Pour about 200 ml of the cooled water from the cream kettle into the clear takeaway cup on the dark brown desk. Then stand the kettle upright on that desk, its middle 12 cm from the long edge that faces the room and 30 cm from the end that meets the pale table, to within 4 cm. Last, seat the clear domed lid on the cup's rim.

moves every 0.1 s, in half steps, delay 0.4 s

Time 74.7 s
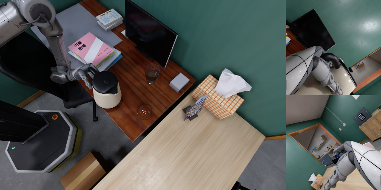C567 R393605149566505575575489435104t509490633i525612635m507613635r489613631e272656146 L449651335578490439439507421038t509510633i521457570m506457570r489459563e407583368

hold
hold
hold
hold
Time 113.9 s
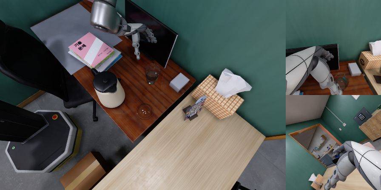C567 R393605149566505575575489435104t509490633i525612635m507613635r489613631e272656146 L508627358540588474445501416104t509510633i525388635m506387635r489387632e393553367

L485570408502500505500
L484570410502500505500
L484570410503500503500
L485564417503500503500
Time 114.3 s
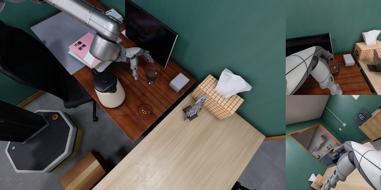C567 R393605149566505575575489435104t509490633i525612635m507613635r489613631e272656146 L506642340537590476445500416104t509510633i525388635m506387635r489387632e400560365

L487556424
L490542444501500503500
L493526463
L495512481
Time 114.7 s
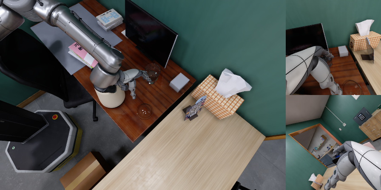C567 R393605149566505575575489435104t509490633i525612635m507613635r489613631e272656146 L503657321535591478445500416104t509510633i525388635m506387635r489387632e409573362

hold
hold
L497498501
L497498501
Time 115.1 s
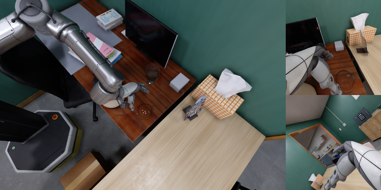C567 R393605149566505575575489435104t509490633i525612635m507613635r489613631e272656146 L502665311533592479445500416104t509510633i525388635m506387635r489387632e415584358

Li500495498m500494499r499495498
Lt499506499i501490496m500489499r499490497
Lm500490499
hold
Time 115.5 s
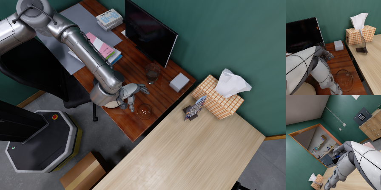C567 R393605149566505575575489435104t509490633i525612635m507613635r489613631e272656146 L502666310533592479445500416104t509510633i525388635m506387635r489387632e416585357

hold
hold
hold
hold
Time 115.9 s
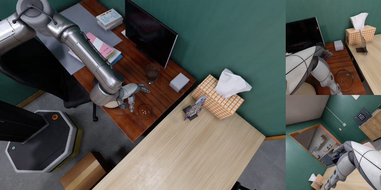C567 R393605149566505575575489435104t509490633i525612635m507613635r489613631e272656146 L502666310533592479445500416104t508515631i526378631m506377634r488378629e416585357

hold
hold
hold
hold
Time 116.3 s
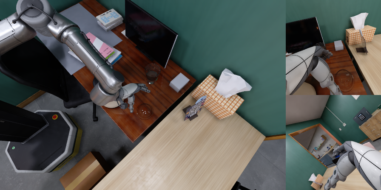C567 R393605149566505575575489435104t509490633i525612635m507613635r489613631e272656146 L502666310533592479445500416104t508515631i526378631m506376634r488377629e416585357

hold
hold
hold
hold
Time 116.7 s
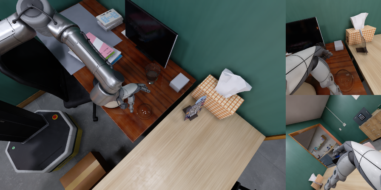C567 R393605149566505575575489435104t509490633i525612635m507613635r489613631e272656146 L502666310533592479445500416104t508515631i526378631m506376634r488377629e416585357

hold
hold
hold
hold
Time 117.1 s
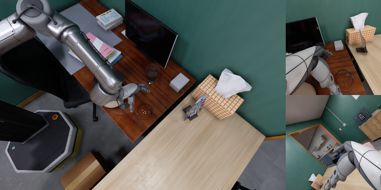C567 R393605149566505575575489435104t509490633i525612635m507613635r489613631e272656146 L502666310533592479445500416104t508515631i526378631m506376634r488377629e416585357

hold
hold
hold
hold
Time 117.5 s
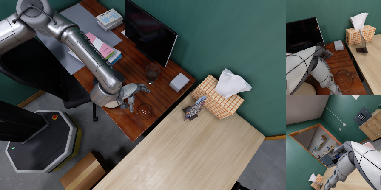C567 R393605149566505575575489435104t509490633i525612635m507613635r489613631e272656146 L502666310533592479445500416104t508515631i526378631m506376634r488377629e416585357

hold
hold
hold
hold
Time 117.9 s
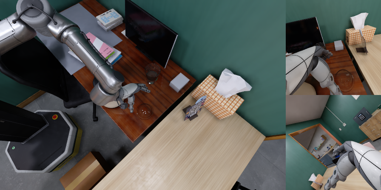C567 R393605149566505575575489435104t509490633i525612635m507613635r489613631e272656146 L502666310533592479445500416104t508515631i526378631m506376634r488377629e416585357

hold
hold
hold
hold
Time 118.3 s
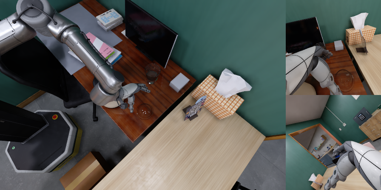C567 R393605149566505575575489435104t509490633i525612635m507613635r489613631e272656146 L502666310533592479445500416104t508515631i526378631m506376634r488377629e416585357

hold
hold
hold
hold
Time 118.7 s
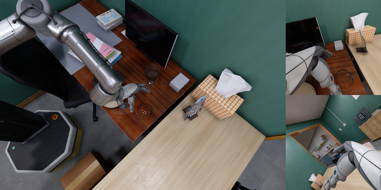C567 R393605149566505575575489435104t509490633i525612635m507613635r489613631e272656146 L502666310533592479445500416104t508515631i526378631m506376634r488377629e416585357

hold
hold
hold
hold
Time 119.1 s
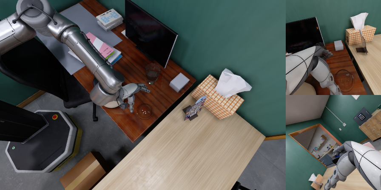C567 R393605149566505575575489435104t509490633i525612635m507613635r489613631e272656146 L502666310533592479445500416104t508515631i526378631m506376634r488377629e416585357

hold
hold
hold
hold
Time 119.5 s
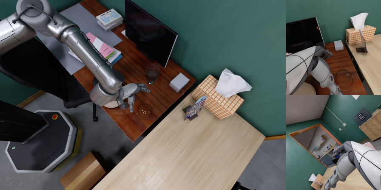C567 R393605149566505575575489435104t509490633i525612635m507613635r489613631e272656146 L502666310533592479445500416104t508515631i526378631m506376634r488377629e416585357

hold
hold
hold
hold
